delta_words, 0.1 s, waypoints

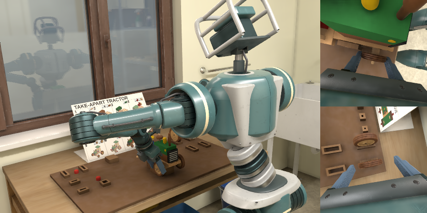R 131 513 1688, -48 88 -6, -57 -26 78, 106. L -34 574 1216, 34 91 25, 60 0 -80, 62. Base. Camera 640, -1 25 97, 100 4 0

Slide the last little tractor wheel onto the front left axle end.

R down 41 tipnear 1 L right 0 tipaway 0 close 11
